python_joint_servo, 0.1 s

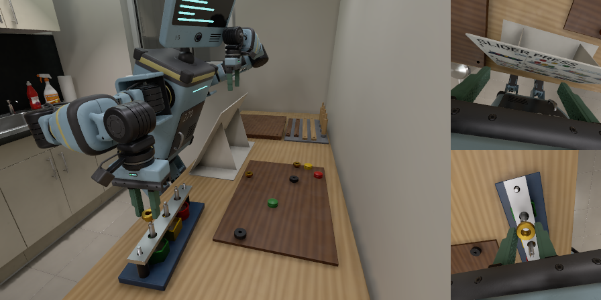R joints 120 107 -87 100 -90 100 -102, 281 -647 146, -1 1 -100, -100 -8 1, 29. L joints 134 25 -67 123 123 -104 106, 289 76 312, 0 0 -100, 0 -100 0, 110. Torso joints 434. Base. Camera 583 -1018 478, -28 88 -39, 96 29 -3
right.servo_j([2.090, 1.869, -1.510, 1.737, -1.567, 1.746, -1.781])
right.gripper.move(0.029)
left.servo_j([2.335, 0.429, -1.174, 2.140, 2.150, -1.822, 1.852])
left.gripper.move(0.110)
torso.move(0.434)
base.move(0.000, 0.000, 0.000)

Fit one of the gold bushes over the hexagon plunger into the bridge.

right.servo_j([2.090, 1.868, -1.510, 1.735, -1.569, 1.742, -1.782])
right.gripper.move(0.023)
